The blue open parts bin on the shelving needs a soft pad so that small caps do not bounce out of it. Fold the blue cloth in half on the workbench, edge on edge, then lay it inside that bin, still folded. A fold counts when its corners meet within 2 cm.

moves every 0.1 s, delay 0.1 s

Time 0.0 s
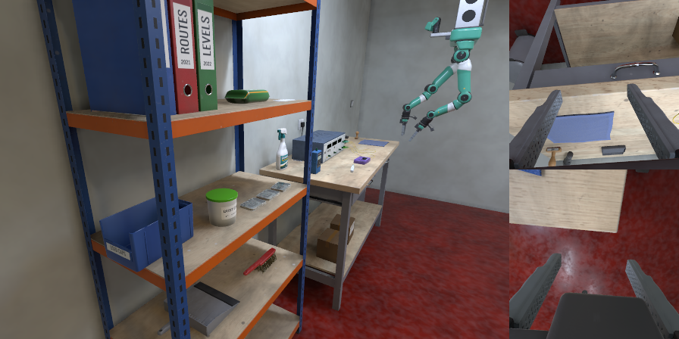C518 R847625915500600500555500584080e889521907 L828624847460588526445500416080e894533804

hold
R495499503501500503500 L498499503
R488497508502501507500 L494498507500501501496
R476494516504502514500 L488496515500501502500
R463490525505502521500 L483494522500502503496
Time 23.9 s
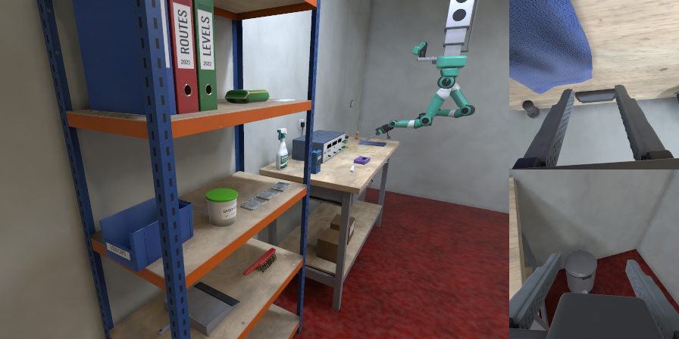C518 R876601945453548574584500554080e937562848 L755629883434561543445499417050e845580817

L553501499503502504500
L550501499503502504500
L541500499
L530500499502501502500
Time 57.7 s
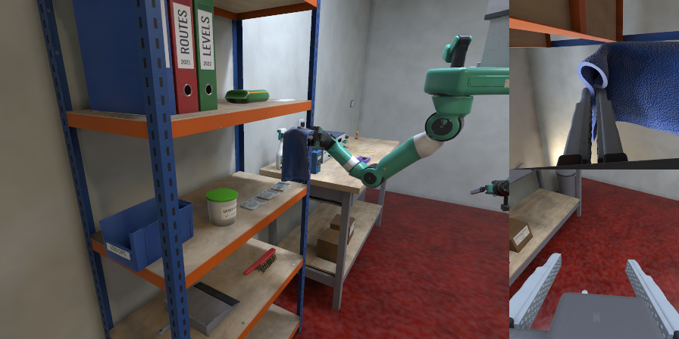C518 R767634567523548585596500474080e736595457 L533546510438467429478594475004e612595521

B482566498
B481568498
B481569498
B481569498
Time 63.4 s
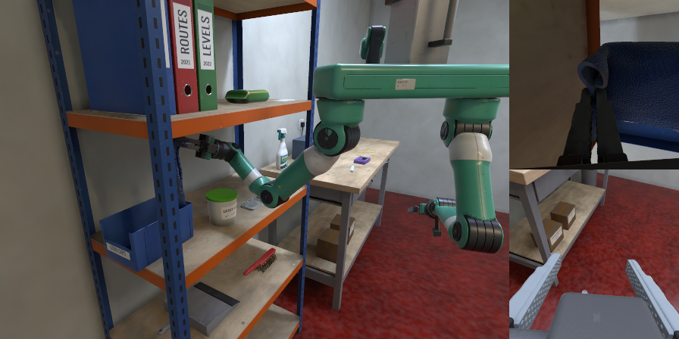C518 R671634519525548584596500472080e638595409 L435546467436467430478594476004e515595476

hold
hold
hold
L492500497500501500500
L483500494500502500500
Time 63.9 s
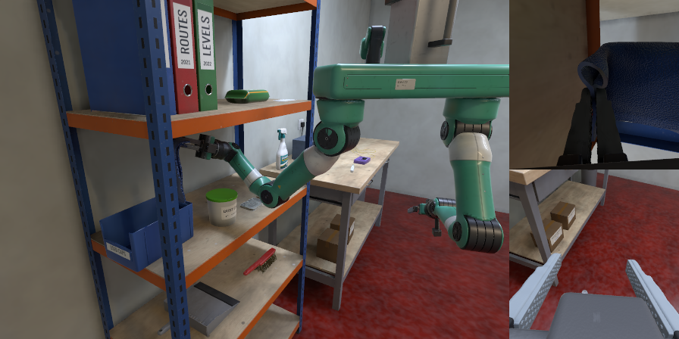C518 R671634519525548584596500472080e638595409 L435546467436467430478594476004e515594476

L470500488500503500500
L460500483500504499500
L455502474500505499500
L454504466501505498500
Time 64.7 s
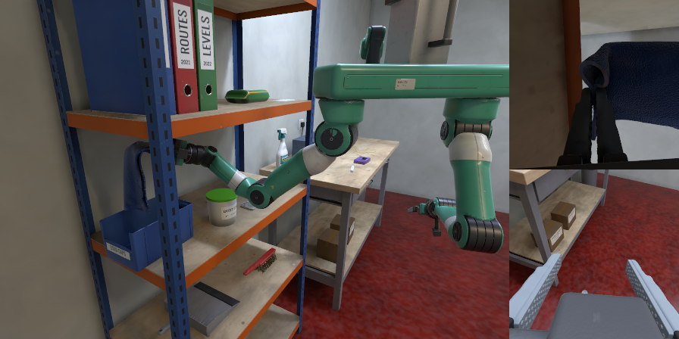C518 R671634519525548584596500472080e638595409 L411548448430472434480596481004e504591465

L483529471514501485500
L489531482516501483500
L493533489516500482500
L495534492516500481500
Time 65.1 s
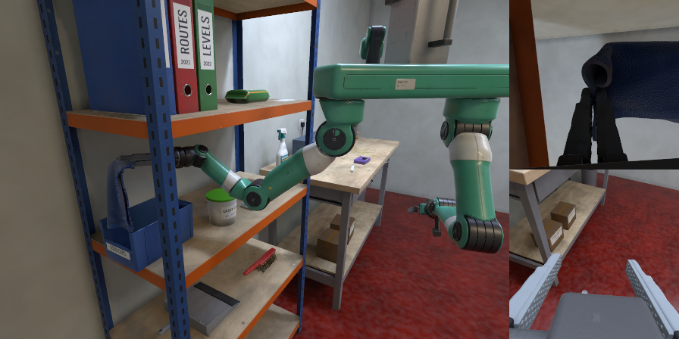C518 R671634519525548584596500472080e638595409 L405557438426492433494600494004e501590462

L495533492516500482500
L496532493516500482500
L497526495513500485500
L498520496510500489500
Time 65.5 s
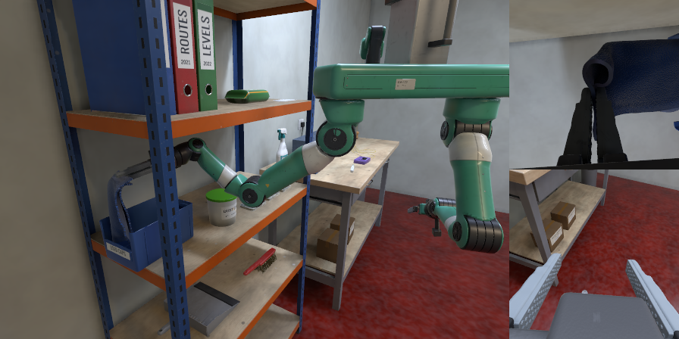C518 R671634519525548584596500472080e638595409 L403569435428523434517597515004e497585461

L499511498506500494500
hold
L500502500
L500501500501500499500
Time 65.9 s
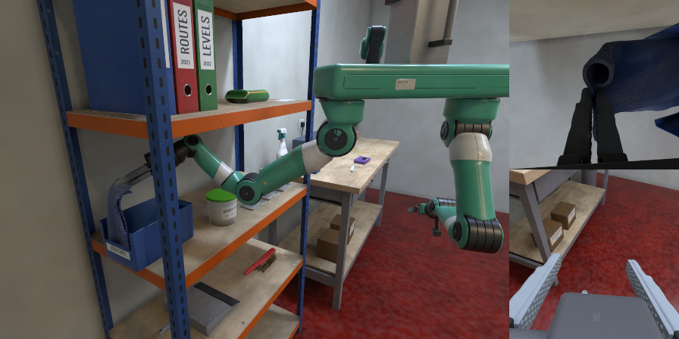C518 R671634519525548584596500472080e638595409 L403573435430532436524595522004e496584460

hold
hold
hold
hold
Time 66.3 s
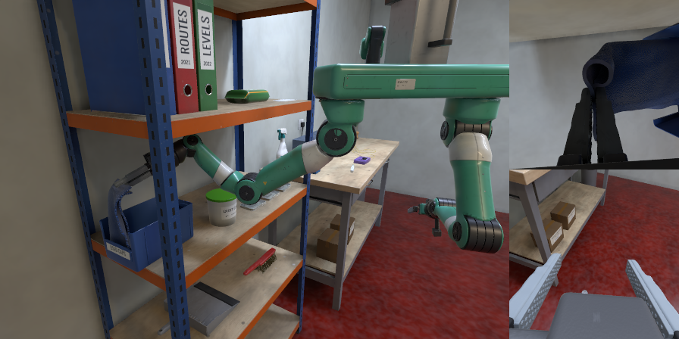C518 R671634519525548584596500472080e638595409 L403573435430533437525594522004e496584460

hold
hold
hold
hold
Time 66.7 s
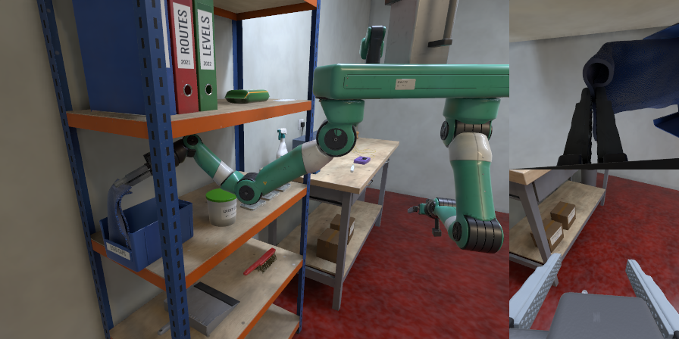C518 R671634519525548584596500472080e638595409 L403573435430533437525594522004e496584460

hold
hold
L500503499
L499506499
L499512498
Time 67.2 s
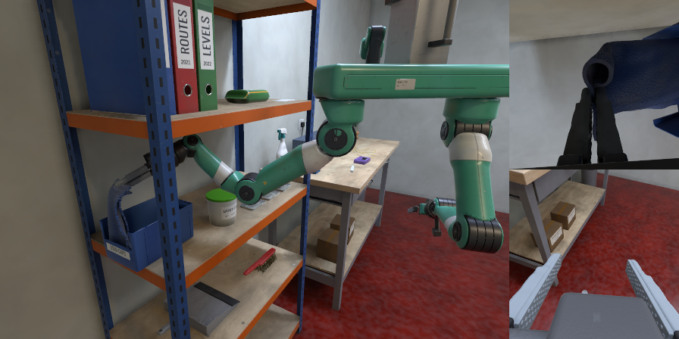C518 R671634519525548584596500472080e638595409 L403574434430533437524594522004e496584460

L500516500501500499500
L503520504501499498500
L506521510502499498500
L509522515504498496500
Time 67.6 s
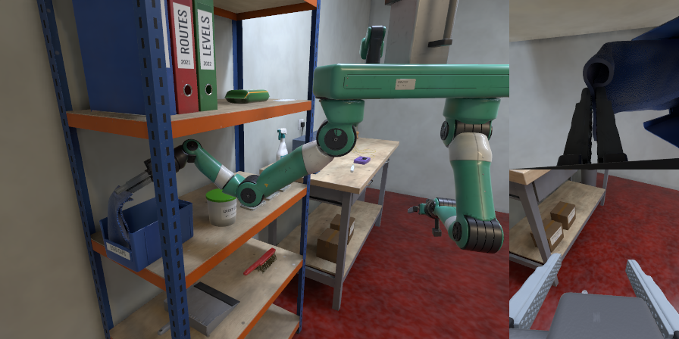C518 R671634519525548584596500472080e638595409 L403580435431535436526594523004e497586460

L510523518507497493500
L511525518509496490500
L511525519511495489500
L510521516510496490500
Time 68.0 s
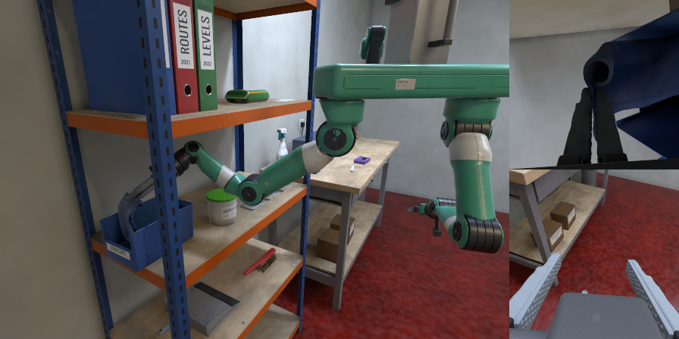C518 R671634519525548584596500472080e638595409 L407589442437546437533589533004e497585463

L507515512508497492500
L504509506
hold
hold
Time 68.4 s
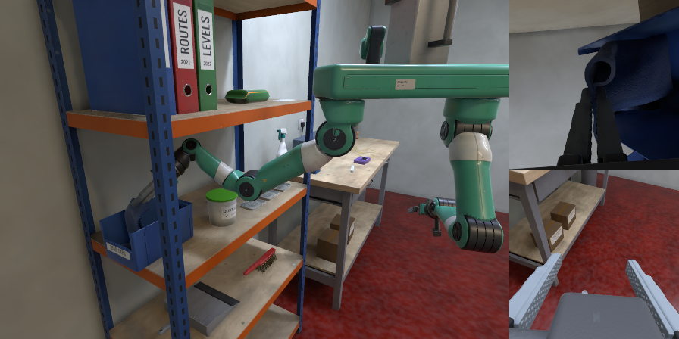C518 R671634519525548584596500472080e638595409 L409593445442554439537584539004e496583464

hold
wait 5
L502503503502499498500
L505506507505497496500
L509511514508496493500
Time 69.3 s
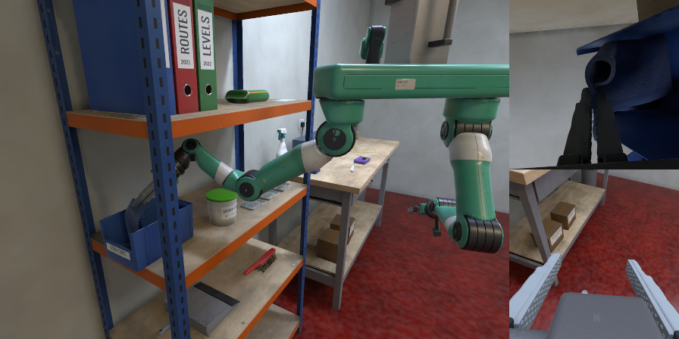C518 R671634519525548584596500472080e638595409 L409593445443555439538584540004e496582464

L513515519511494491500
L516518522514493489500
L518521524515492488500
L517521524516493487500
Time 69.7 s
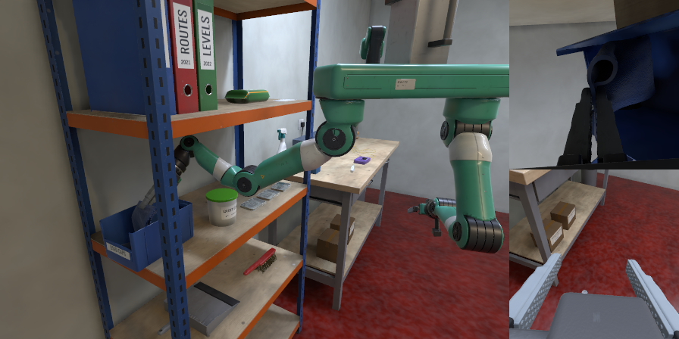C518 R671634519525548584596500472080e638595409 L414599451454569444543573554004e493577467

L517521523516493487500
L516519521516493488500
L515517519515493490500
L512514515513494492500
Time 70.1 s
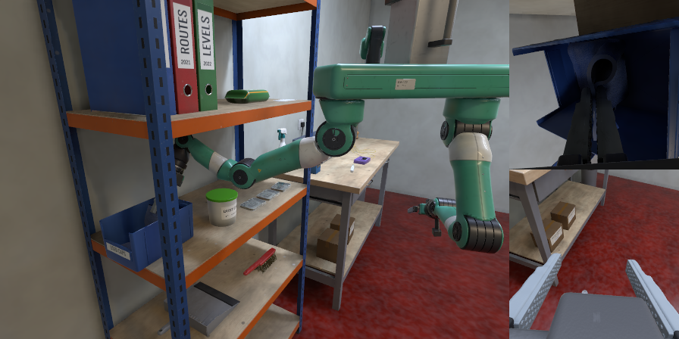C518 R671634519525548584596500472080e638595409 L419606459469583454547555569004e491572468

L509510511510496494500
L505506506506498496500
hold
hold
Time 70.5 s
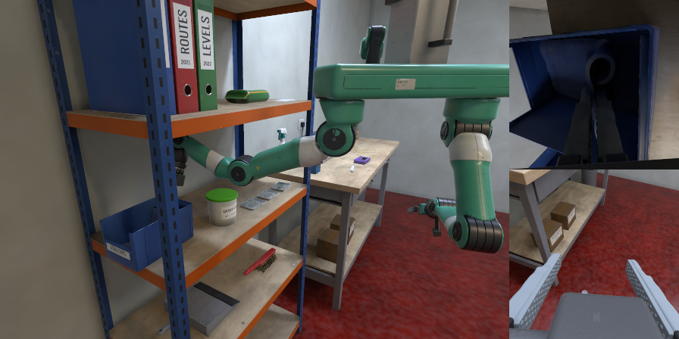C518 R671634519525548584596500472080e638595409 L422609463477590462547544577004e490571467

hold
hold
L500502500501500499500
L500505501502500499500
L501509501504500498500
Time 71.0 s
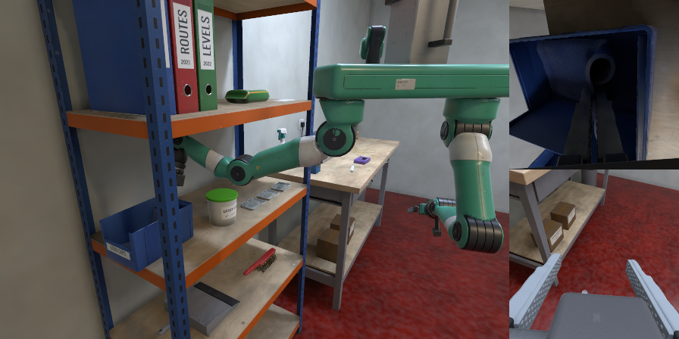C518 R671634519525548584596500472080e638595409 L422609463477590463547543577004e490570467

L501512501506500497500
L501514501507499496500
L501514501507499496500
L501511501506500496500
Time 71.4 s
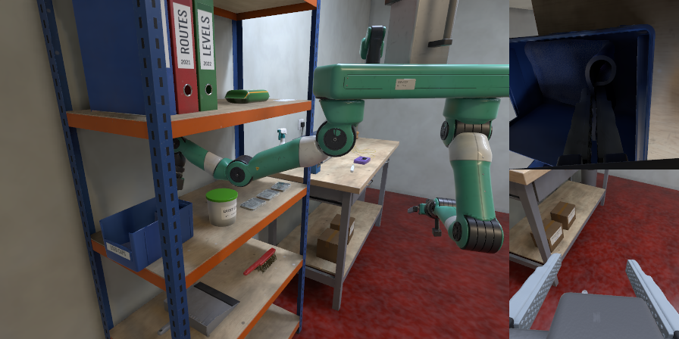C518 R671634519525548584596500472080e638595409 L423614463481593469548536580004e489570465

L500508501
L500505500
L500502501502500499500
L500501500
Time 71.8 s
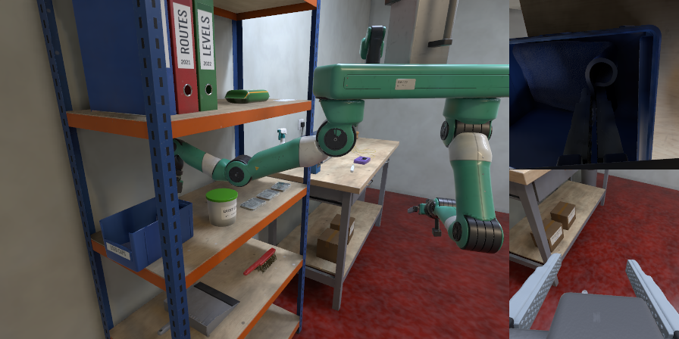C518 R671634519525548584596500472080e638595409 L423616464483595473549532581004e488570464

L500500500
hold
L500500500500500500500
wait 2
L500497500499500501500
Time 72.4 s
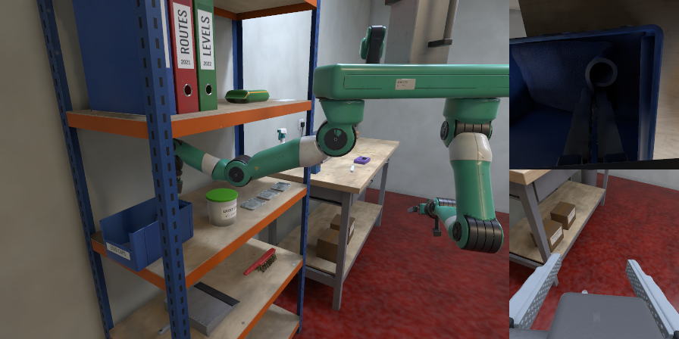C518 R671634519525548584596500472080e638595409 L423616463484595473549532581004e488570463

L500493501497500502500
L500486501494500503500
L500481501491500505500
L500477501489500507500
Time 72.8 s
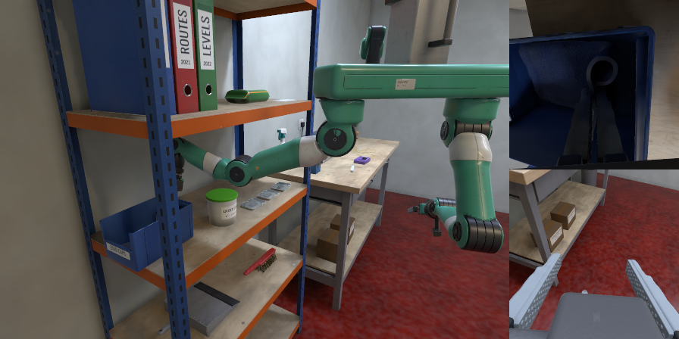C518 R671634519525548584596500472080e638595409 L423613464481593469548537580004e489570465

L501477501487500508500
L501478502486500508500
L501480502486500508500
L501484502488500507500
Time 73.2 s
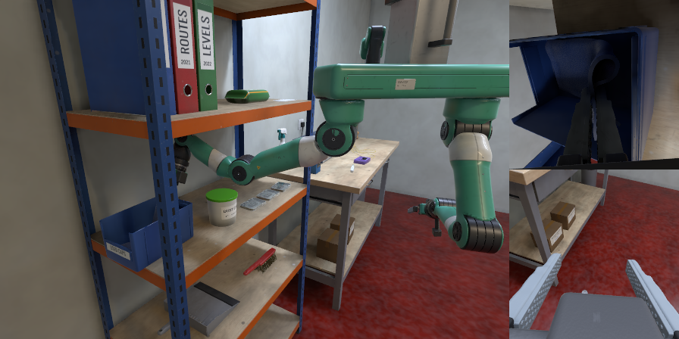C518 R671634519525548584596500471080e638595409 L423606464473585456545552573004e491571469

L501489501491500505500
hold
hold
L500499500499500501500
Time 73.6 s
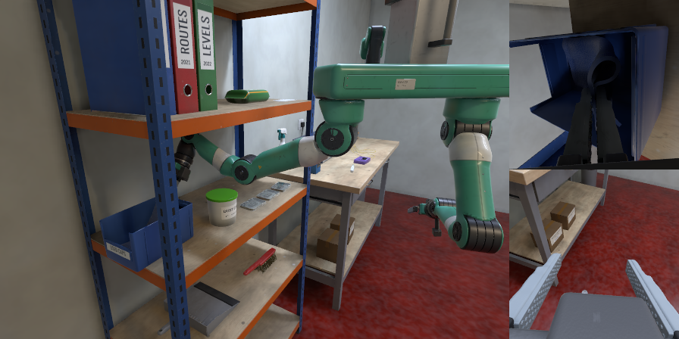C518 R671634519525548584596500472080e638595409 L423602465468579448542561567004e493572473

hold
hold
hold
L500503500502500499500
L499507499504500497500
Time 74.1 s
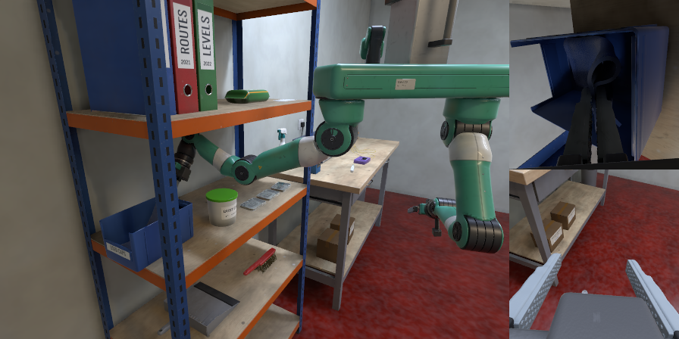C518 R671634519525548584596500472080e638595409 L423602465468579448541561567004e493572473

L499513498509500495500
L499518498512500493500
L499521498514500491500
L499522499514500491500
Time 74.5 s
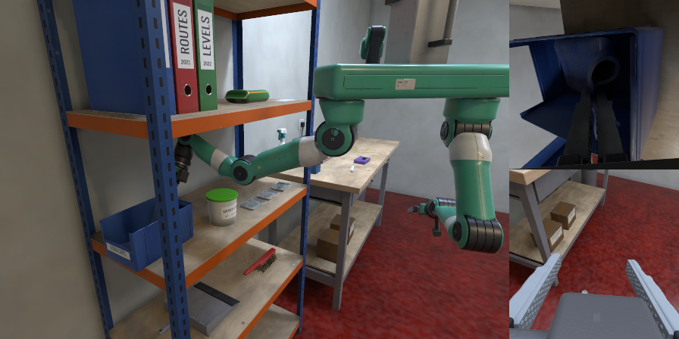C518 R671634519525548584596500472080e638595409 L423607464473586456545551573004e491571469

L499520500513500492500
L500518500511500494500
L500514500509500495500
L500510500506500496500
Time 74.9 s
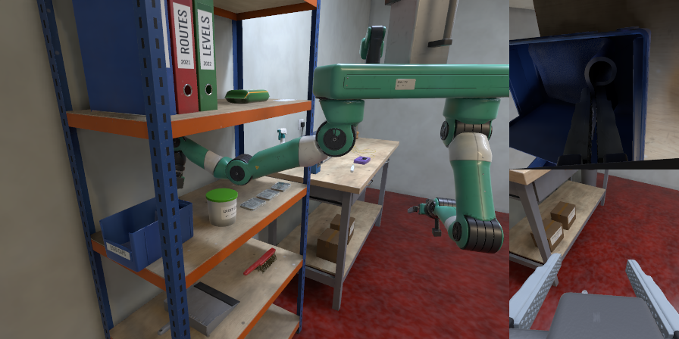C518 R671634519525548584596500472080e638595409 L423613464481593469549536579004e488570465

L500505501504500498500
hold
hold
hold
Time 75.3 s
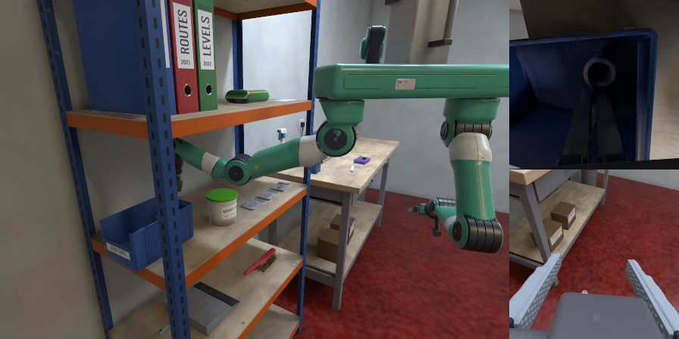C518 R671634519525548584596500472080e638595409 L423615464483595473549532581004e488569464

L500500500500500500510
hold
hold
hold
hold
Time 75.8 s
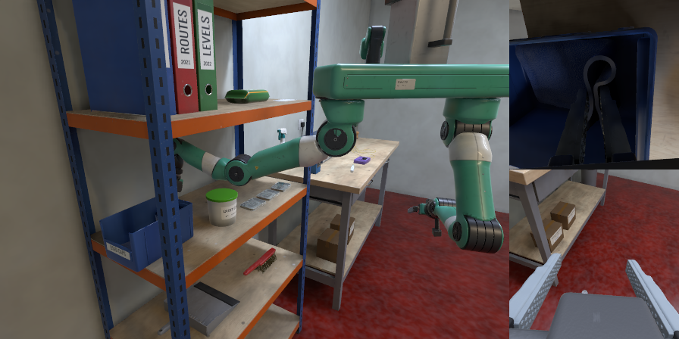C518 R671634519525548584596500472080e638595409 L423615464483595473549532581014e488570464

L500498499
L500495499499500500503
L500488499496500502500
L500482500492500505500
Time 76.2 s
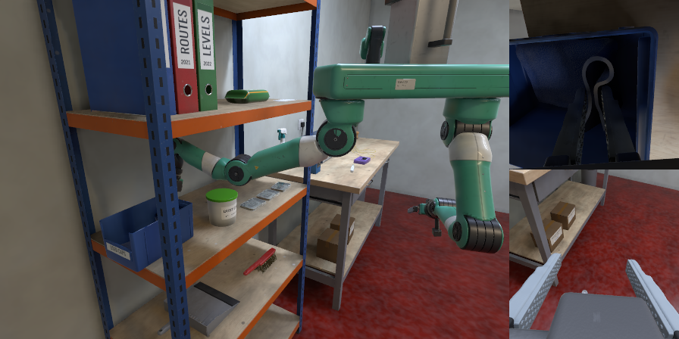C518 R671634519525548584596500472080e638595409 L423614464483595472549532581017e488569464

L500478499487500508500
L499478497483500510500
L495480489484500510500
L489483480486500508500
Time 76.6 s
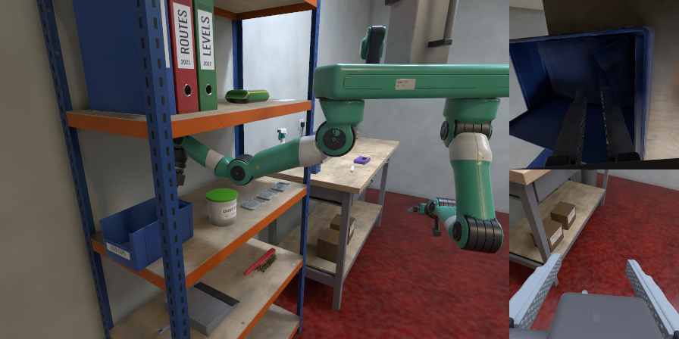C518 R671634519525548584596500471080e638595409 L422607463475587458546549574017e491571469

L486488476491500505500
L487493478495500503500
L492497486
L496499493
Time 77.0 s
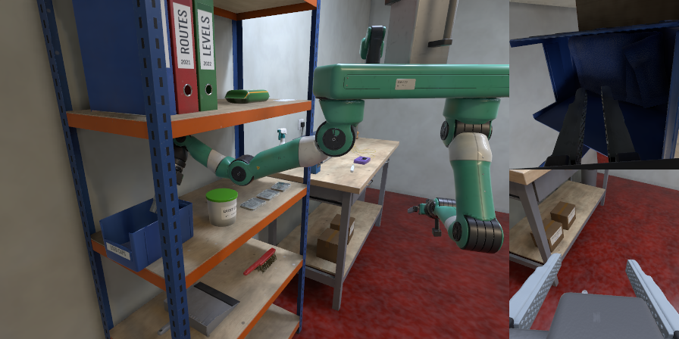C518 R671634519525548584596500472080e638595409 L418603456469581450542559569017e490571467

hold
hold
hold
L500503498502500499497
L500508496504500497492
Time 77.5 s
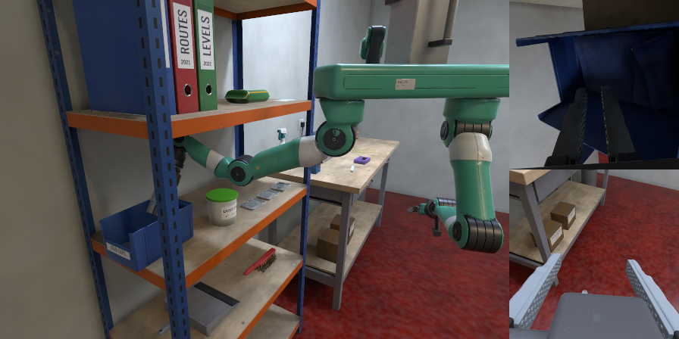C518 R671634519525548584596500472080e638595409 L418603455469581450542559569017e490571467

L500515491508500495500
L500520488512500493493
L500523486514500492500
L500523486514500491495
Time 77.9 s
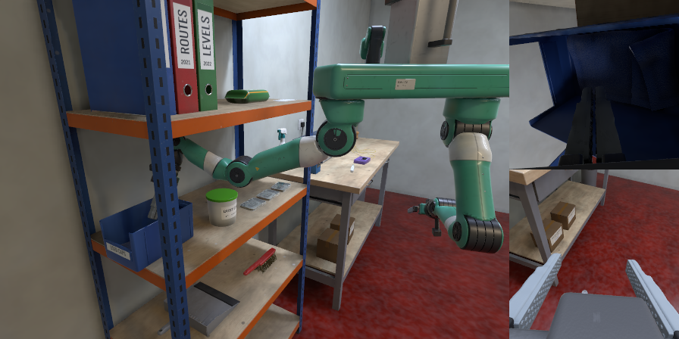C518 R671634519525548584596500472080e638595409 L418608452474587458545549574003e488571461

L499519489512500493500
L500514492509500495500
L500509496505500497500
hold
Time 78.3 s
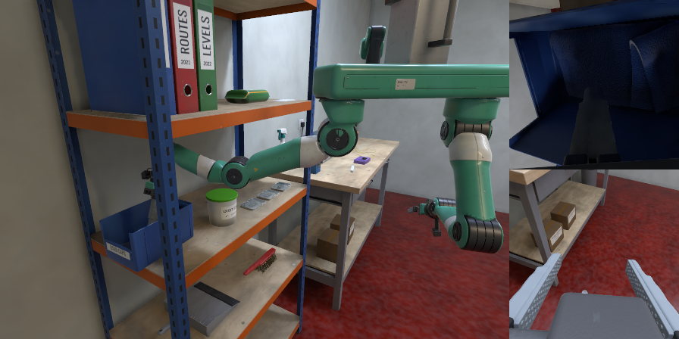C518 R671634519525548584596500472080e638595409 L417615448482594470549535580000e486569456

hold
hold
hold
L499503500
L498508501
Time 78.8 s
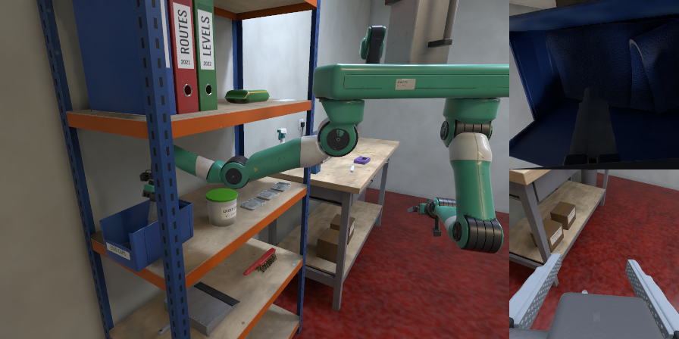C518 R671634519525548584596500472080e638595409 L417615448482594471549534580000e485569455

L496515503
L494520504
L495521503
L497519502
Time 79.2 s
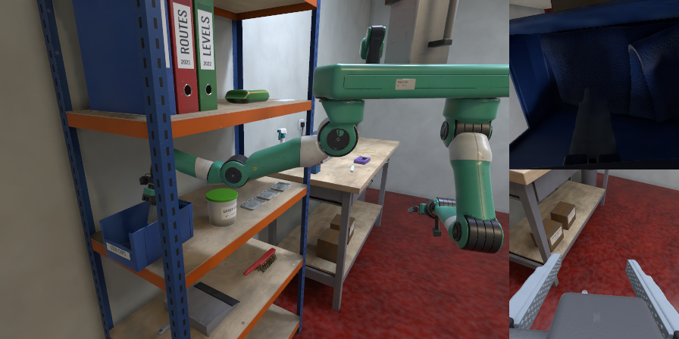C518 R671634519525548584596500472080e638595409 L416621449483594471549534580000e485567456

L498514501500500501500
L499509501
hold
L500502500
